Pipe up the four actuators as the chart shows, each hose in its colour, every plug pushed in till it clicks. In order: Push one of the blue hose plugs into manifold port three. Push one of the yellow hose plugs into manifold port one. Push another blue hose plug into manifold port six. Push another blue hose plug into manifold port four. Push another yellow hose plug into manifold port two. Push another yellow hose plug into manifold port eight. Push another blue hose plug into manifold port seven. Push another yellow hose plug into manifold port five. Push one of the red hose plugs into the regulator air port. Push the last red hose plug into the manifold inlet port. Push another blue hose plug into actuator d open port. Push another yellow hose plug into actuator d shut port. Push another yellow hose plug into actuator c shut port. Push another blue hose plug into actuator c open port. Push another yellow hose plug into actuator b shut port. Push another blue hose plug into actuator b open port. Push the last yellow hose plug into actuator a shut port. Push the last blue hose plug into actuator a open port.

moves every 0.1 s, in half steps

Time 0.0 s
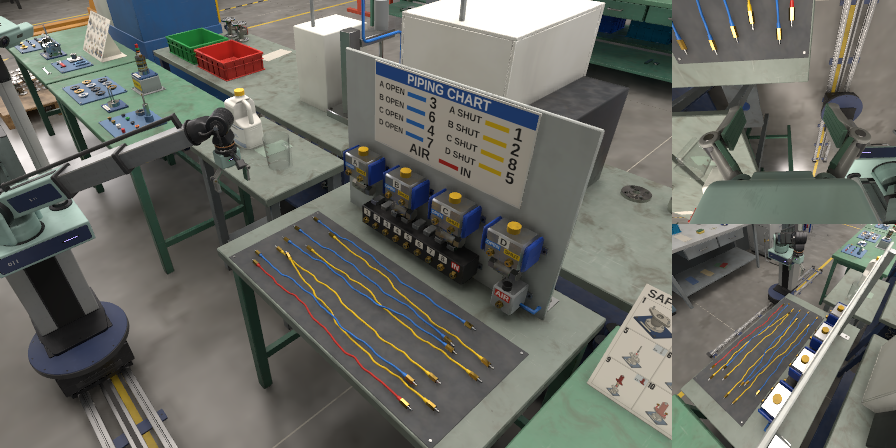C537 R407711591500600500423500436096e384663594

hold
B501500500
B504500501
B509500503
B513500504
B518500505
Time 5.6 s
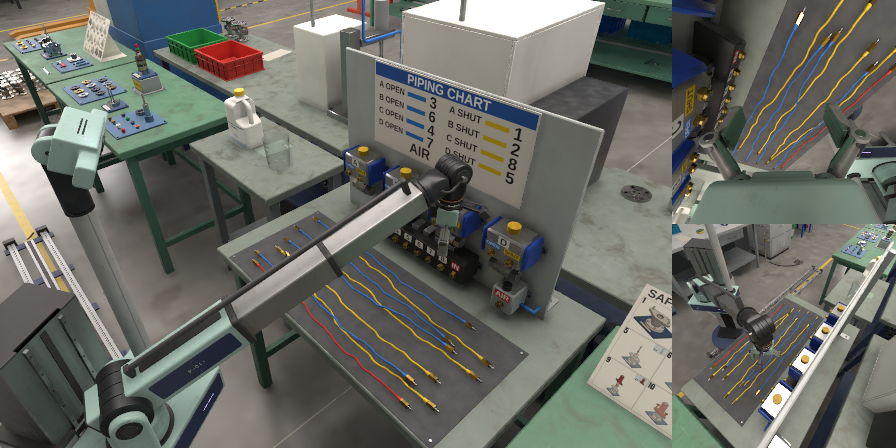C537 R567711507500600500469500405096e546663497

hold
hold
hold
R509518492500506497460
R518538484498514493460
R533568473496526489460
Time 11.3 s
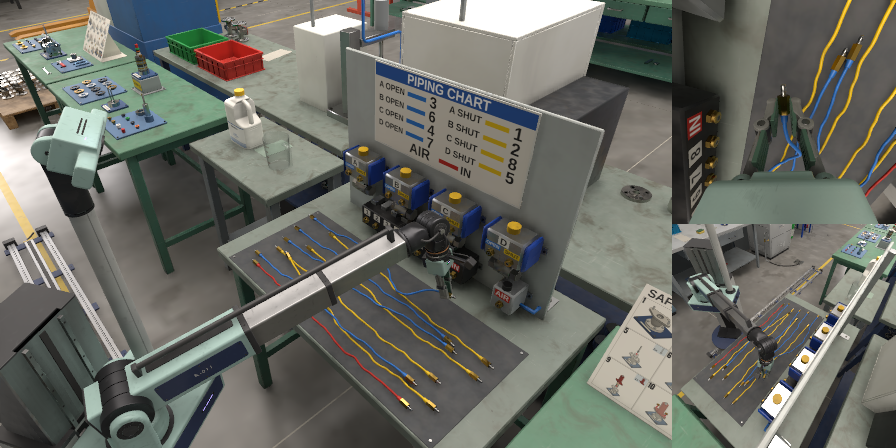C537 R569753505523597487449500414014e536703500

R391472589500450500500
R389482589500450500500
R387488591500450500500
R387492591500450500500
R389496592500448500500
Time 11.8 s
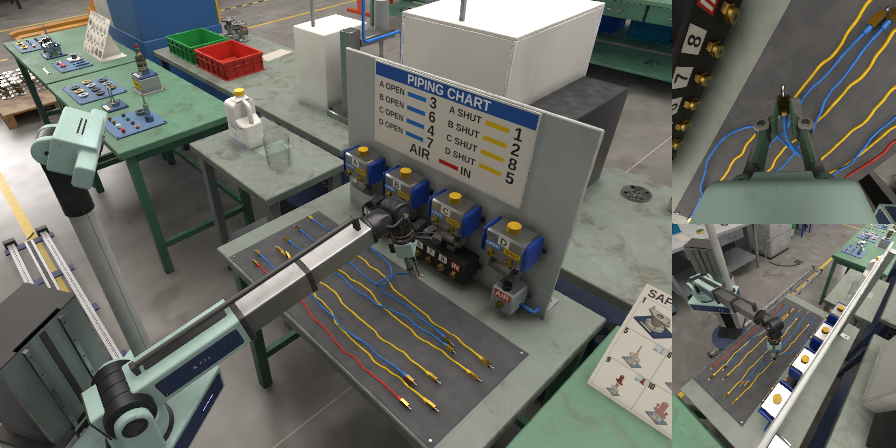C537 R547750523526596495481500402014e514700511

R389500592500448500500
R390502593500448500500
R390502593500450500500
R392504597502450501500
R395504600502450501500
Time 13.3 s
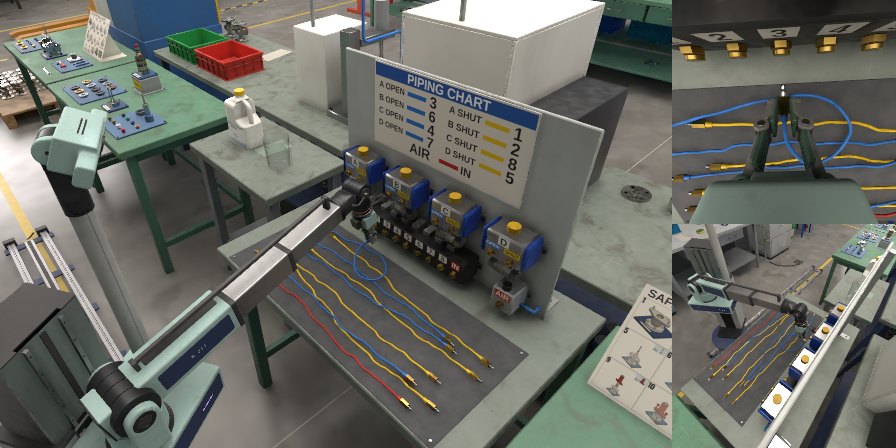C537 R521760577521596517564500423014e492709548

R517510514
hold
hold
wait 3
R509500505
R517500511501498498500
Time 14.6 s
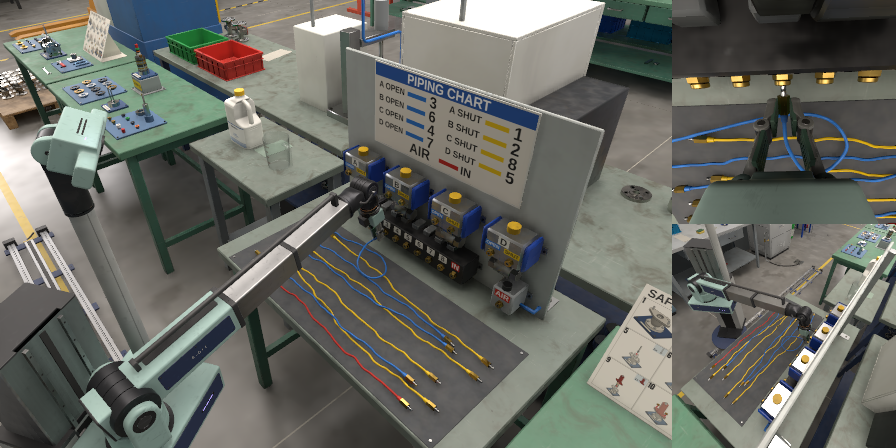C537 R527761582521596518565500424014e498710553

R518500513
hold
R512500507
hold
hold
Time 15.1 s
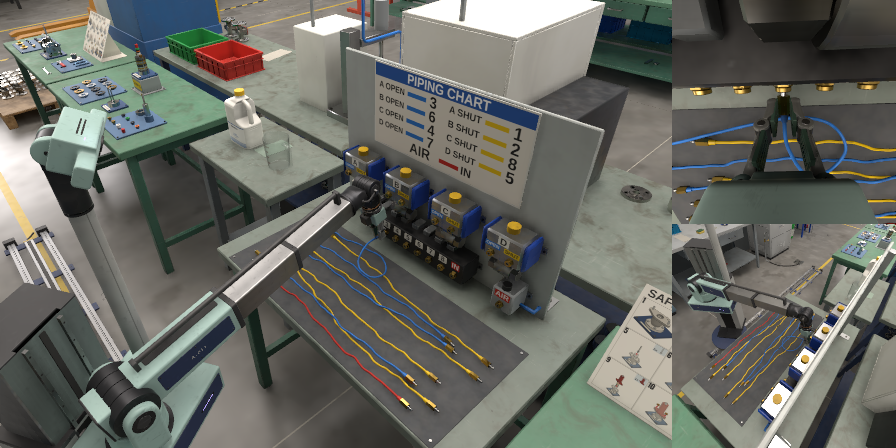C537 R528761583520596517565500424014e500710555

R512500507503500497500
R517500511
R520500514
R523500516504502495500
hold
hold
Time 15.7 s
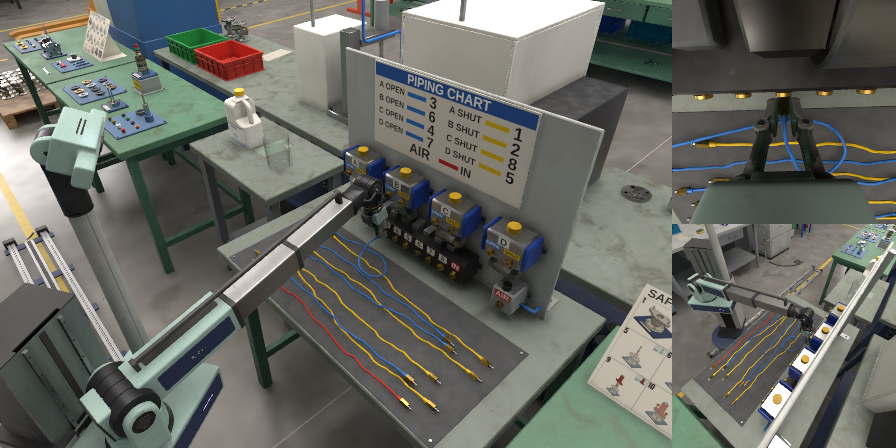C537 R529761584520596517565500424014e501710556

hold
R509500505503500497500
R504500501501500498500
R500500497
R498500496
hold
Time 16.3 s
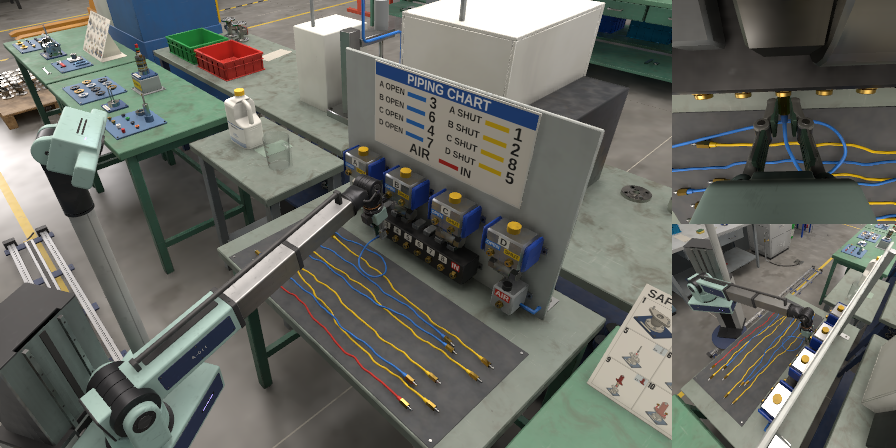C537 R529761584521596518565500424014e500710555

hold
R498500496500500500513
hold
hold
hold
R498496499
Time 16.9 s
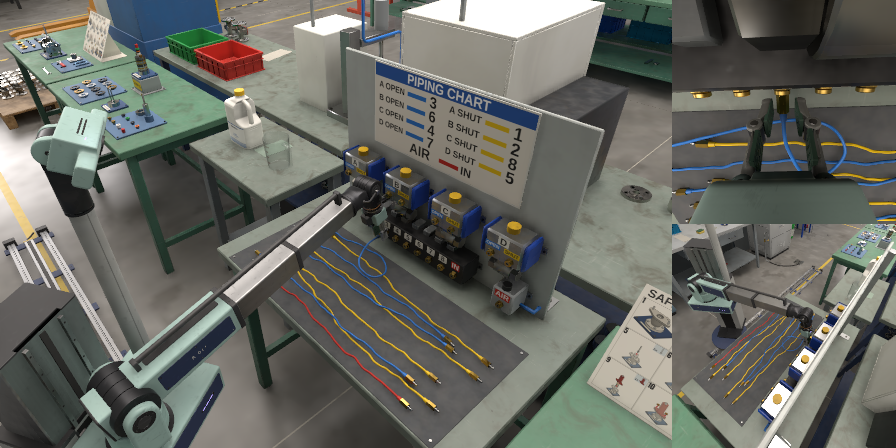C537 R529761583521596518565500424027e500710555

R492480494
R486460488500502500500
R477434475500510500500
R475418458500518500500
R495422428500530500500
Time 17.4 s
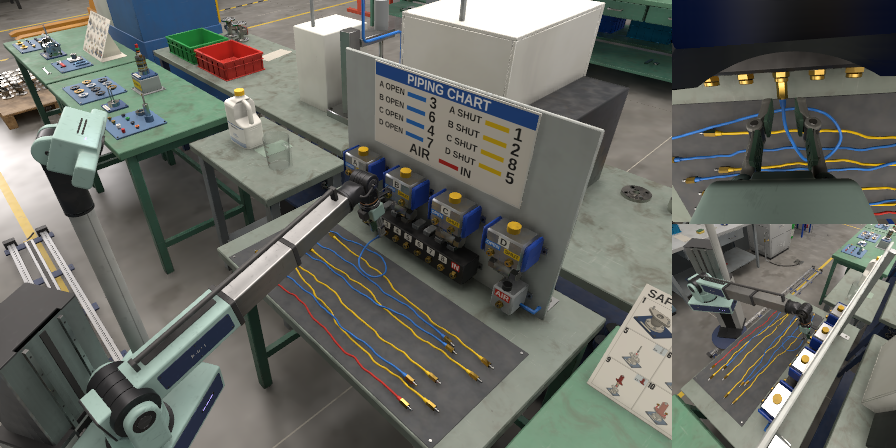C537 R526753580521596517562500421028e497702552

R522440399500540500500
R548462378499546502500
R562478370499548502500
R569488368499548502500
R575494367500550500500
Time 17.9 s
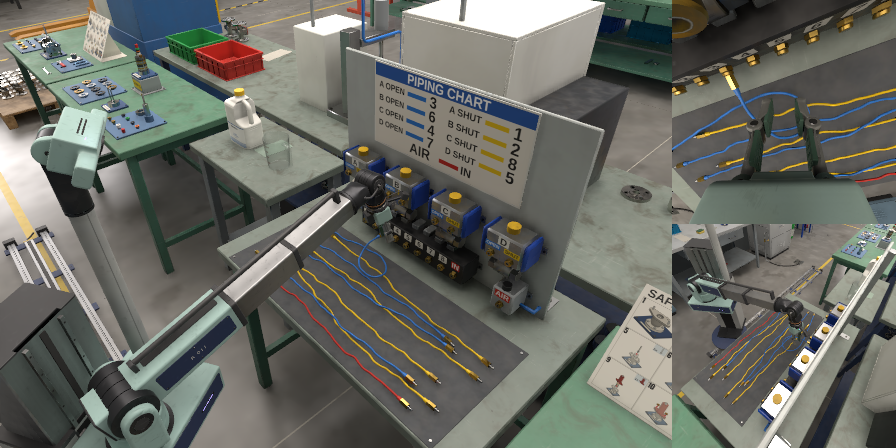C537 R534744558525596510537500407027e502695535

R575496367500550500500
R576498368498550499500
R576500368497550500500
R576502368500550500500
R576502368500550500500
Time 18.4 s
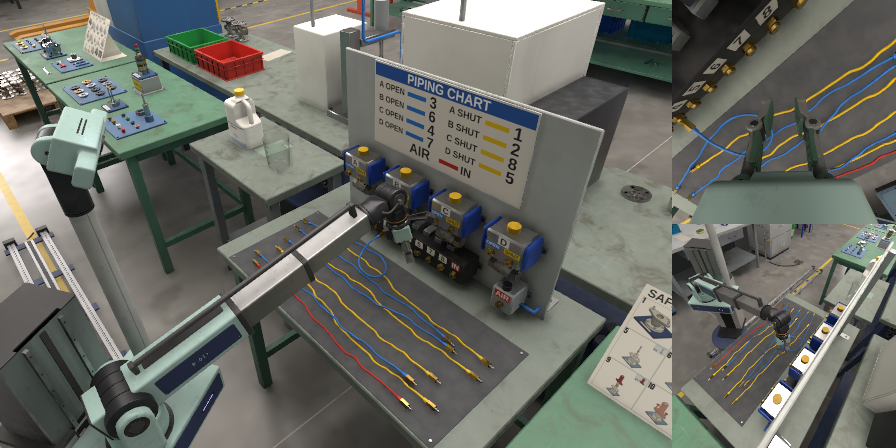C537 R548744532526596501504500400027e513695517

R576502368500548500500
R576502368499548502500
R576504368499550502500
R576504368498550499500
R576504368498550499500
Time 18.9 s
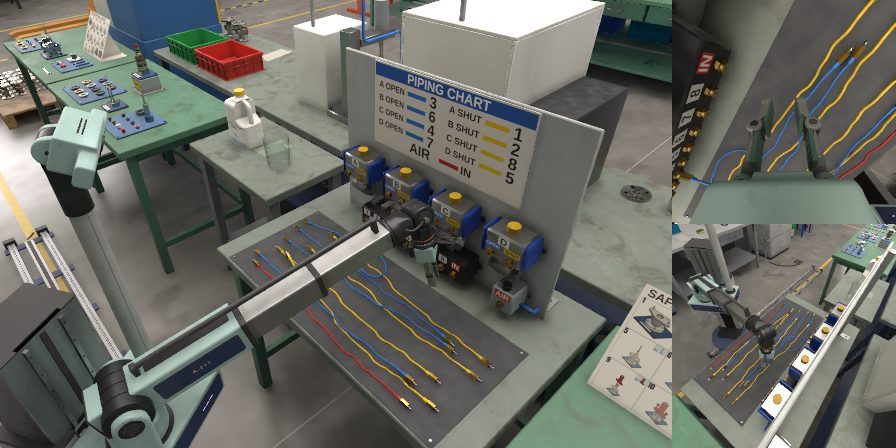C537 R563745506525597493471500404028e528695499

R576504368498550499500
R576506368500550500500
R576510368500550500500
R575516370500548500500
R574526371500548500500
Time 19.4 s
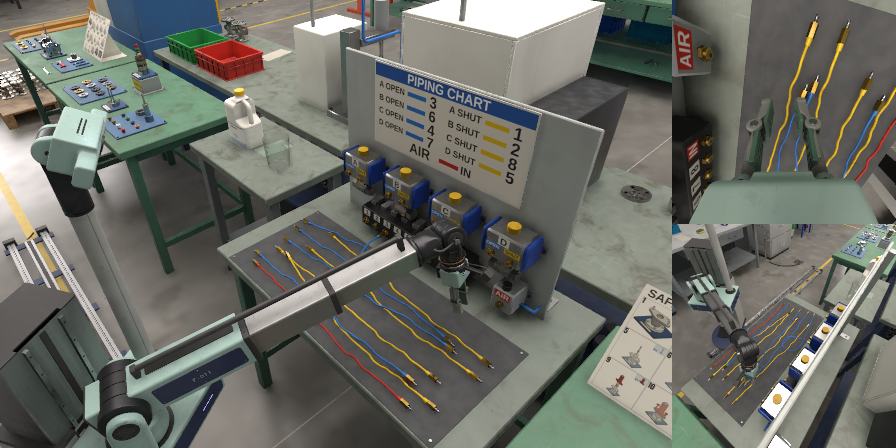C537 R578746481521597485441500420027e543696480

R572538377499548502500
R563554391499546502500
R550566412500542500500
R533570439500532500500
R520562464500522500500
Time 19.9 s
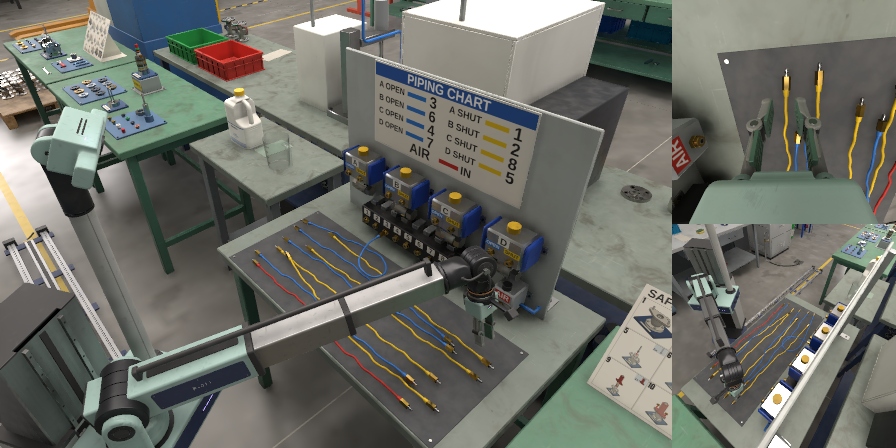C537 R589755462516597480421500439028e557705465

R509542484
hold
hold
hold
hold
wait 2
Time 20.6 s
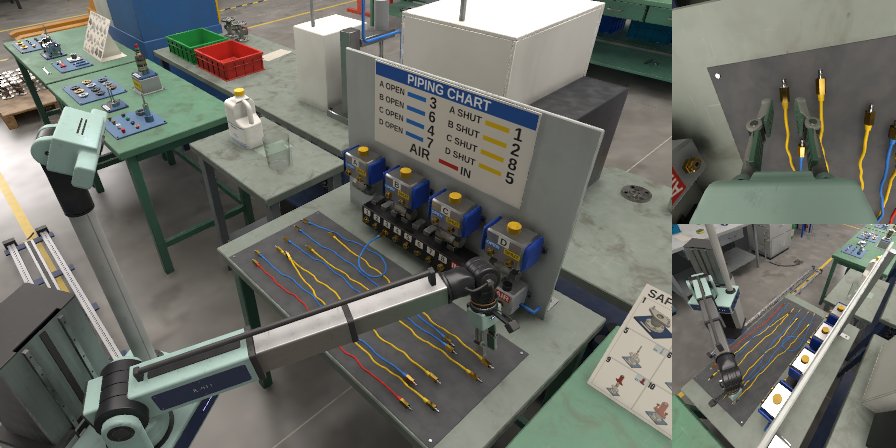C537 R591762458514597479417500445028e559710464

R501516498500498500500
R504534495498496499500
R502550494
R502556494500496500500
R501552496
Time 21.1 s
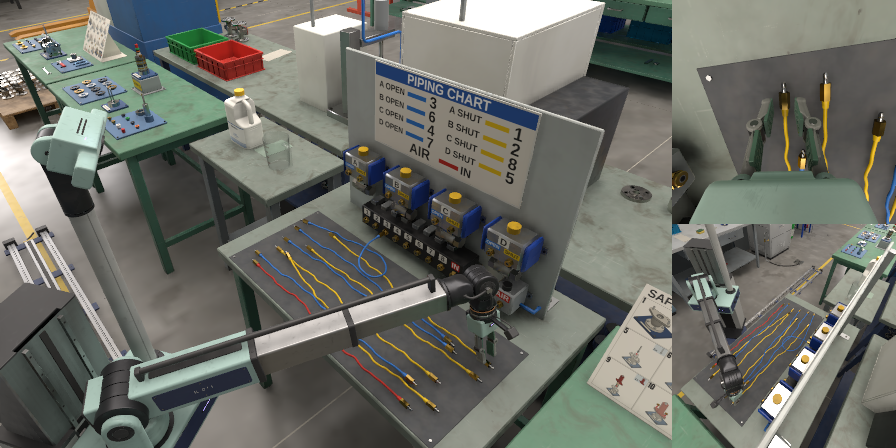C537 R591769458515597479418500443027e558715464

R503542497
R501526498
hold
hold
R500502500500500500472
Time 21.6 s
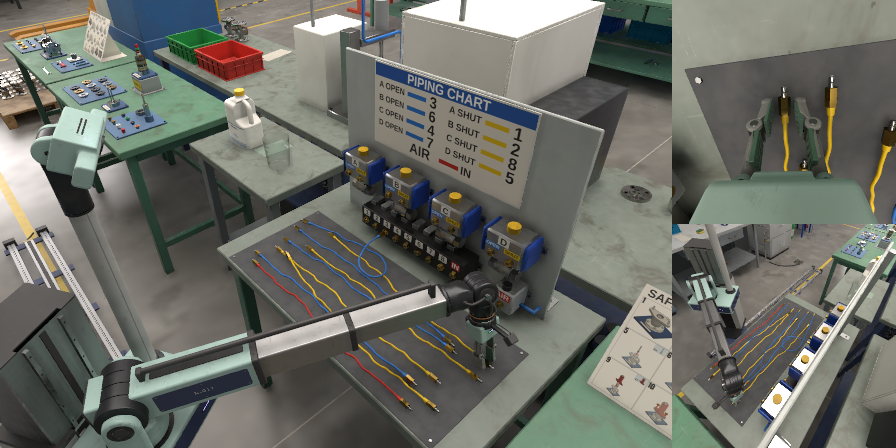C537 R591773457515597479418500442027e559720463

hold
hold
hold
hold
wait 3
R497482503
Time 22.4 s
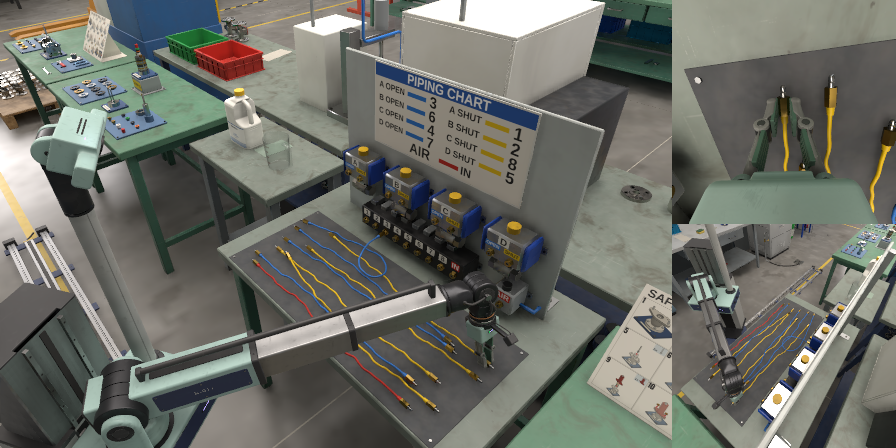C537 R591773457515597479418500442014e559720463

R492462509500498500500
R478436526500490500500
R461422543500480500500
R442422566500470500500
R426430585500464500500
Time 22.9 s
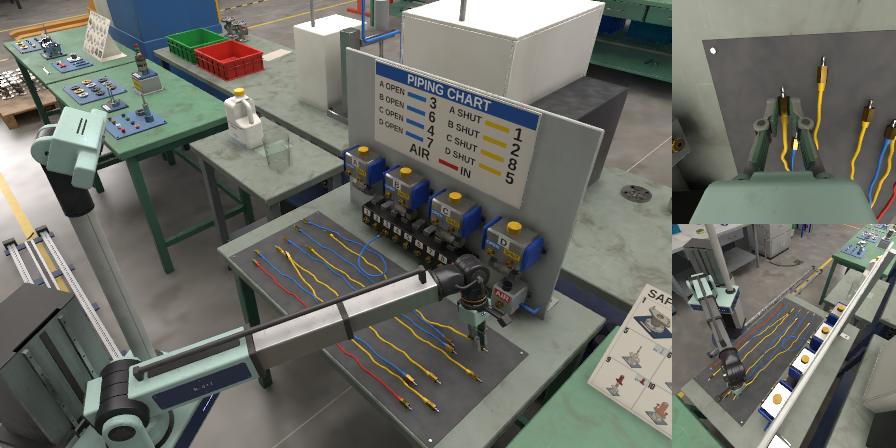C537 R585761465517597481425500434014e553711467

R415442598500462500500
R410454604500460500500
R406464609500460500500
R405472611500460500500
R403478612500460500500
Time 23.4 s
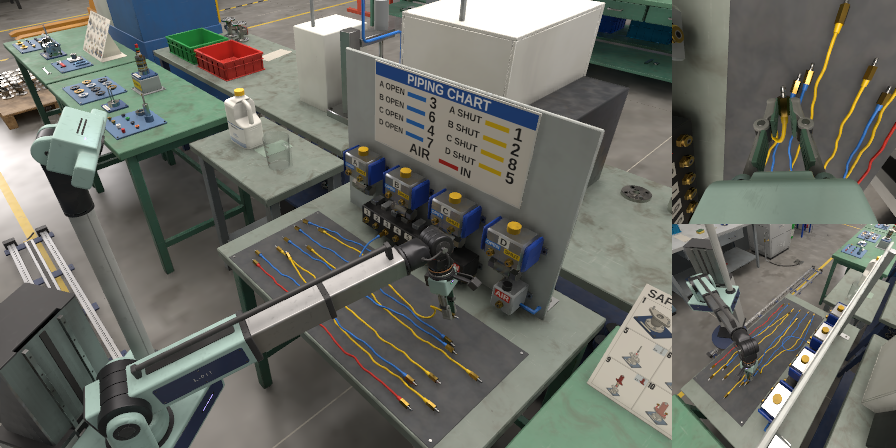C537 R567752485522596485445500416014e534703482

R403484612500460500500
R403486612500460500500
R402490614500460500500
R402494614500460500500
R402496614500460500500
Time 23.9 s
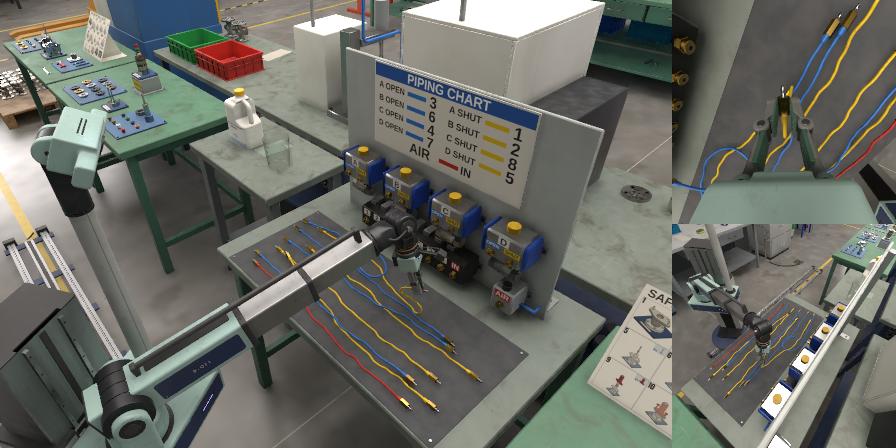C537 R549750507525596491469500405014e515700498

R403498612502460501500
R403500612502460501500
R403500612502460501500
R404502615500460500500
R404502615500460500500
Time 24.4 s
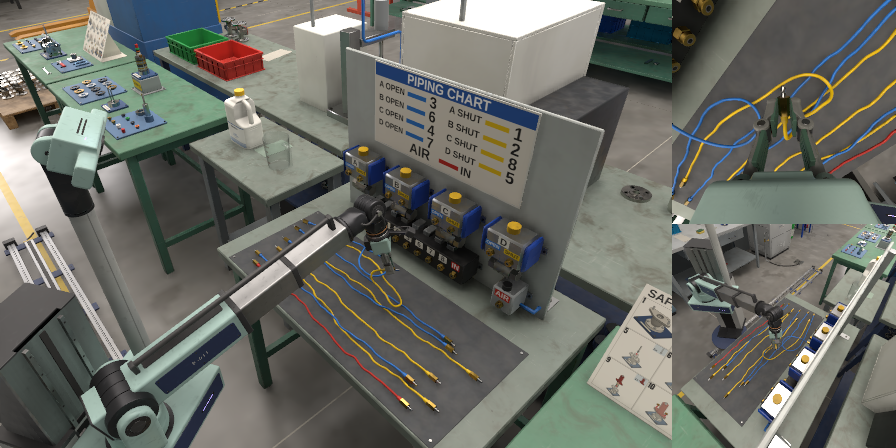C537 R530750529527596499496500400014e497700513

R404502615500462500500
R405502616502460501500
R405502616502460501500
R409502617502460501500
R411504619500460500500
